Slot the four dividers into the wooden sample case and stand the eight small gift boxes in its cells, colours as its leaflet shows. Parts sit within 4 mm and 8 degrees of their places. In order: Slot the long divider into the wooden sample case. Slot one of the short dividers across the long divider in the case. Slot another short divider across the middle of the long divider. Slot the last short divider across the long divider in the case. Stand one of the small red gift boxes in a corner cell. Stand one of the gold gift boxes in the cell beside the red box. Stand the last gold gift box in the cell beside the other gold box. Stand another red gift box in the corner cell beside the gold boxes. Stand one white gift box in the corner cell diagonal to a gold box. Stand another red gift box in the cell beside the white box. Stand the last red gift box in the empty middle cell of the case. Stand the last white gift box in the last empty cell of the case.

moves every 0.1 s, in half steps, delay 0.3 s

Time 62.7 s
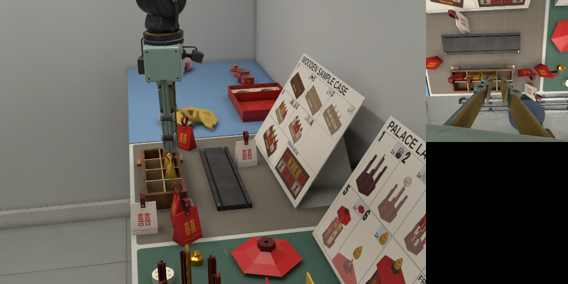C523 R472623543500600501492501400024e420440503

R518492415497540501500
R518492415497540501500
R519492413497540501500
R519492413497538501500
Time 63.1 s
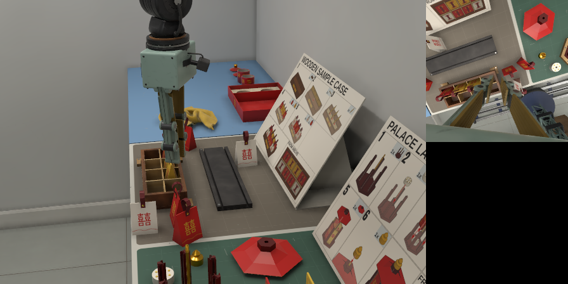C523 R476621525500600501464501407024e424436491

R518496415496538501500
R518504422496538499500
R517516432498534499500
R510528457498522499500
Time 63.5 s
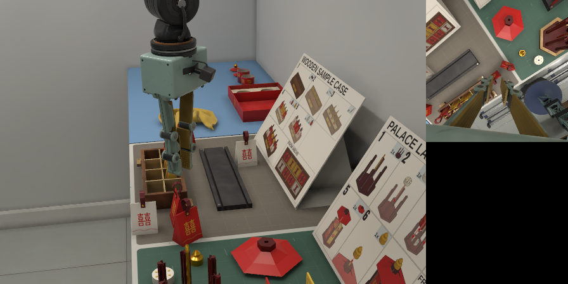C523 R480620507500600501439501421024e427433480

R503534484497510501500
R500524500
hold
hold
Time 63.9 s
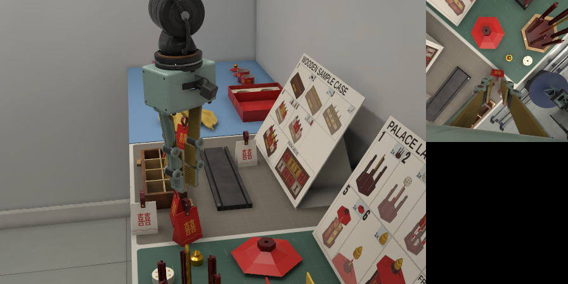C523 R482625497500600501426501433024e432436474

hold
R499514502
R499526502
R499536502
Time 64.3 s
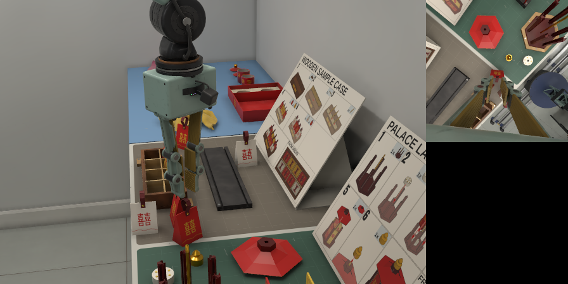C523 R482626497500600500426500433024e433436475

R500536500
R500530500
R500524500
R498512499
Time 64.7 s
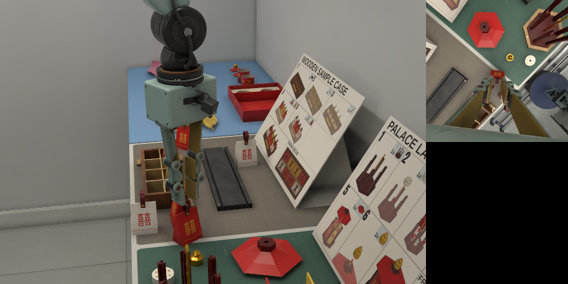C523 R482632498499600500426500433024e436441477

hold
R500500500
R502500501501500498485
hold
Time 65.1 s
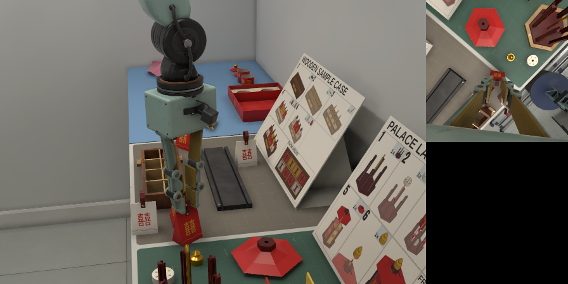C523 R482636498500600500426500433024e438443478

hold
hold
hold
hold
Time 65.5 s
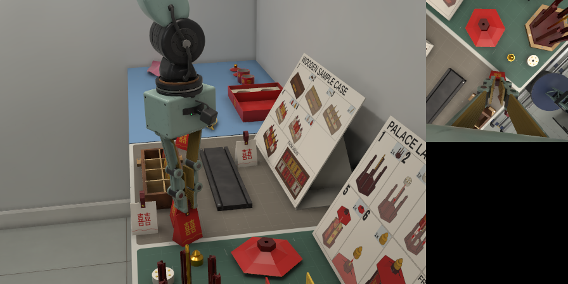C523 R482636498500600501426501433010e438443478

R500478500500494500500
R500454500500488500500
R499424504500478500500
R497408508499468502500
R497396516497464501500
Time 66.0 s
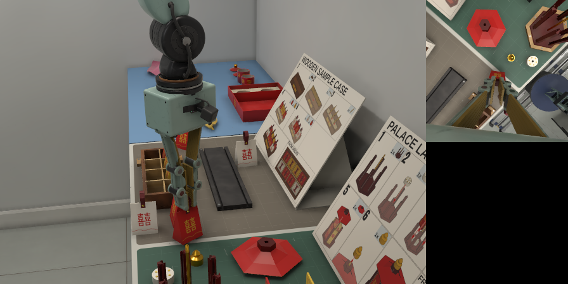C523 R482631498501600501429501430010e435440477

R494394523497464501500
R490406541499462502500
R485420556499462502500
R480450578499464502500
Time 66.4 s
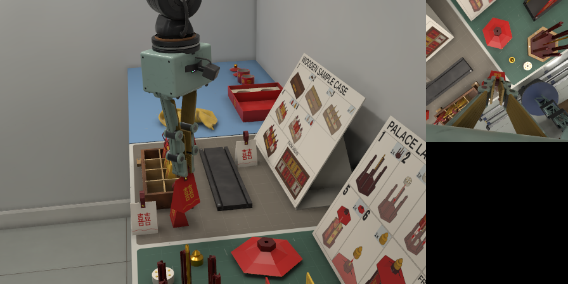C523 R482610501501600500448500415010e423426474

R476482595499464502500
R476514602499462502500
R475534599502462501500
R477552592502464501500
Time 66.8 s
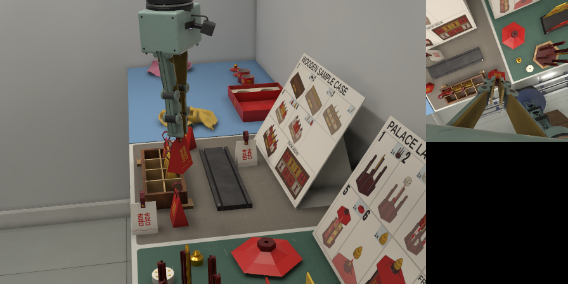C523 R478599515501600500472500404010e414421480

R478564583502464501500
R482578564504464501500
R488584540504468499500
R495570520504480499500
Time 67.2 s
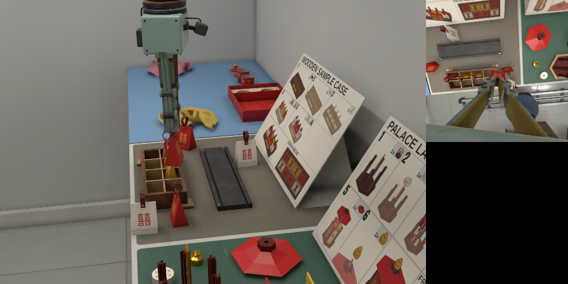C523 R473608535500600498499498400010e415429494

R497550508504490499500
R500524500
hold
R500500500
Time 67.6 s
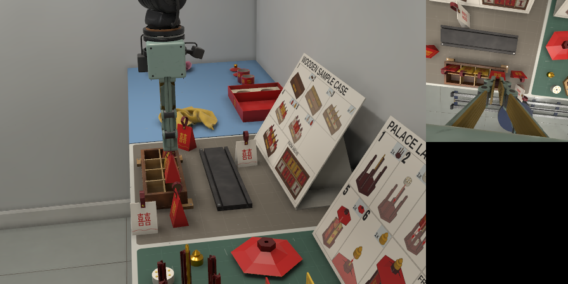C523 R471622540500600499516499401010e420439502

hold
hold
hold
R500502500
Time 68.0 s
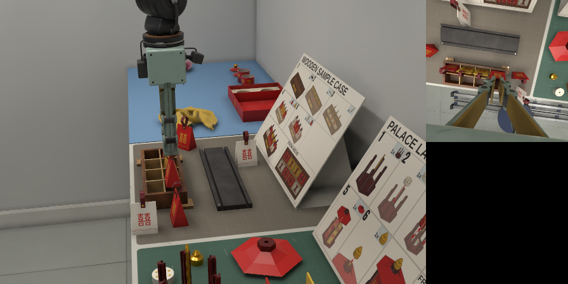C523 R472623540500600500516500401010e420439502

R500506500
R500512500500502500500
R501518498
R501526498
R500532500
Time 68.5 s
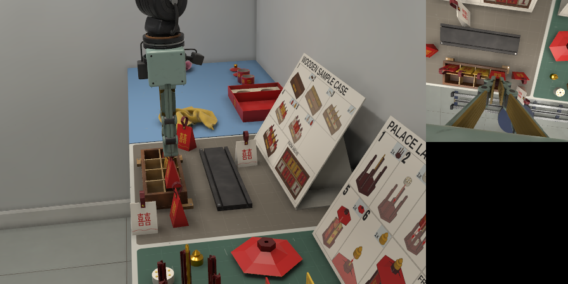C523 R472624540500600500516500401010e421440502

R500532500
R500526500
R500518500
R500514500
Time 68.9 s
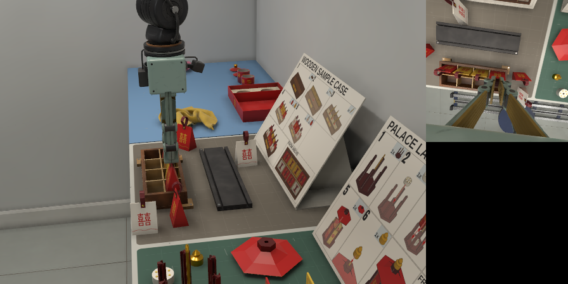C523 R472630540500600500515500401010e424444504

hold
hold
hold
R500500500500500500514
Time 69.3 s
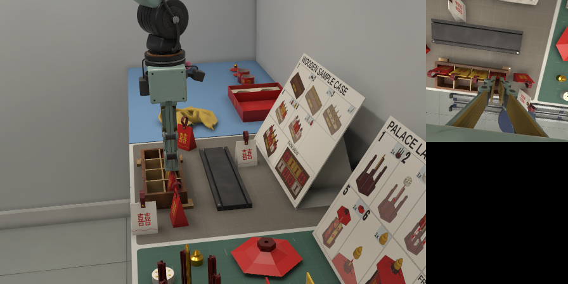C523 R472634540500600500515500401010e425446505

hold
hold
hold
hold
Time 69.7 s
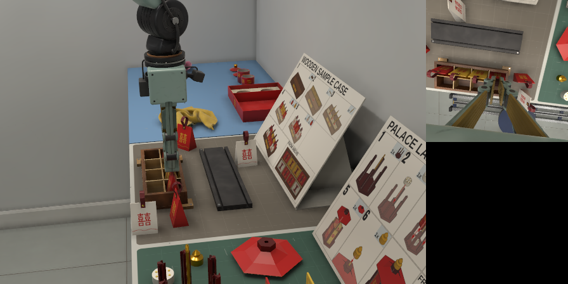C523 R472634540500600500515500401014e425446505

hold
R500478500
R501458503500502500500
R512450515500514500500
R526464528499528502500
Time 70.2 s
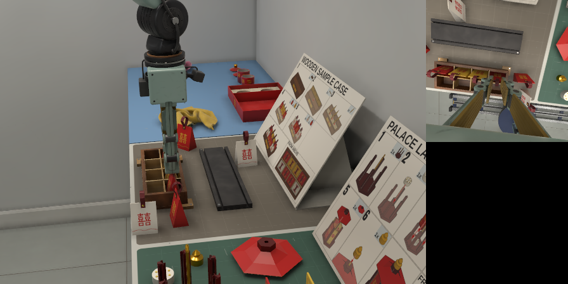C523 R471633540500600500515500401024e424445504

R539478541499536502500
R543486546500540500500
R546492550500540500500
R546496550500540500500
